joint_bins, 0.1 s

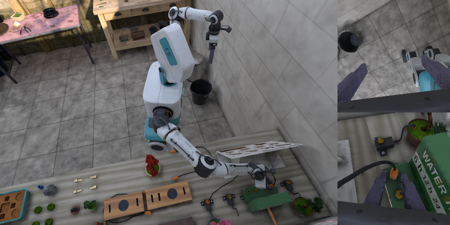R joints 88 43 -120 63 75 -29 44, 710 -401 66, 62 -7 -78, -10 -99 0, 34. L joints 1 129 33 109 -41 101 -144, 309 314 442, 0 0 -100, 0 -100 0, 128. Torso joints 397. Base. Camera 202 -734 1273, -12 55 -83, 99 12 -6

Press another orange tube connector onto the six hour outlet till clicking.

129 129 128 130 127 127 130 67 128 128 128 128 128 128 128 255 128 128 128 128
